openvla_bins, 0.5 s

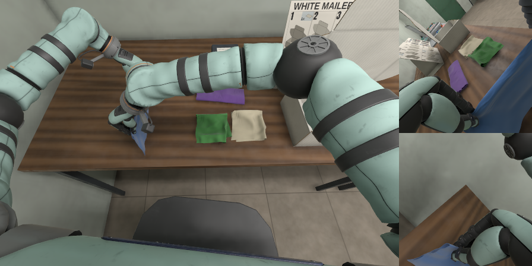R -205 -6 502, 1 47 88, -100 1 0, 0, tips 13 30 105, 18 40 105, 3 40 106. L -207 -184 599, 1 47 88, -100 0 1, 0, tips 13 -32 104, 18 -41 105, 4 -37 104. Base. Head 6 54. Camera 566, -1 -47 -88

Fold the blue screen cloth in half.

132 129 130 128 128 128 0 128 128 128 128 128 128 128 128 128 132 129 130 128 128 128 0 128 128 128 128 128 128 128 128 128 128 128 128 128 128
